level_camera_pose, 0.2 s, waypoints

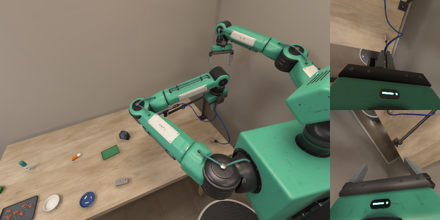R 316 468 936, 3 99 -14, -100 3 2, 110. L 219 569 640, 5 99 14, 90 -10 43, 5. Camera 1738, -5 66 75, 100 8 0
R579617484503599486400503502110 L555642410505599514590490543005

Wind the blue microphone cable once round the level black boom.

L539662402501600501590499544000
